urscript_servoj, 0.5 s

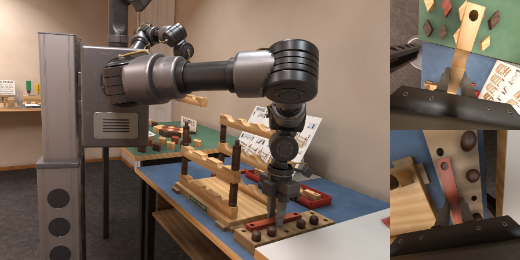R joints 101 41 -125 112 -62 -1 -39, 471 -312 44, 0 0 -100, 27 -96 0, 23. L joints 153 59 -124 140 -82 36 91, 334 372 307, 0 0 -100, 96 28 0, 24. Torso joints 664. Base. Camera 44 -1050 439, 24 95 -19, 97 -24 5
servoj([1.7695, 0.7203, -2.1779, 1.9465, -1.0747, -0.0249, -0.6760]) # right
rq_move(202) # right
servoj([2.6639, 1.0233, -2.1570, 2.4437, -1.4298, 0.6271, 1.5805]) # left
rq_move(200) # left
set_torso([0.664])
set_base([0.000, 0.000, 0.0000])

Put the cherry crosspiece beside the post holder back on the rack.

servoj([1.9425, 0.7642, -2.1341, 2.0152, -1.1883, 0.1152, -0.6521]) # right
rq_move(255) # right
servoj([2.5175, 0.7348, -2.0313, 2.4499, -1.1712, 0.5925, 1.9541]) # left
rq_move(255) # left
set_torso([0.665])
